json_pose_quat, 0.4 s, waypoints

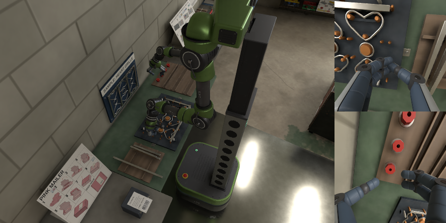R 571 -291 874, -6 -2 -100, -92 -39 6, 42, tips 0 -30 129, 12 29 131, -12 29 131. L 350 221 869, 0 -8 -100, 1 100 -8, 0, tips 0 3 144, 12 -3 146, -12 -2 146. Base. Camera -174 1029 2211, 29 -58 -76, -91 -42 -4
{"right": {"position": [0.571, -0.291, 0.874], "rotation": [0.026, 0.832, -0.554, -0.018], "gripper": 0.042, "thumb": [0.000, -0.030, 0.129], "index": [0.012, 0.029, 0.131], "middle": [-0.012, 0.029, 0.131]}, "left": {"position": [0.350, 0.221, 0.869], "rotation": [0.000, 0.007, 0.999, -0.039], "gripper": 0.000, "thumb": [0.000, 0.003, 0.144], "index": [0.012, -0.003, 0.146], "middle": [-0.012, -0.002, 0.146]}, "base": [0.000, 0.000, 0.000]}

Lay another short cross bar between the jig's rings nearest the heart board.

{"left": {"position": [0.357, 0.352, 0.872], "rotation": [0.000, 0.011, 0.999, -0.041], "gripper": 0.023, "thumb": [0.000, 0.020, 0.146], "index": [0.012, -0.020, 0.147], "middle": [-0.012, -0.020, 0.147]}}
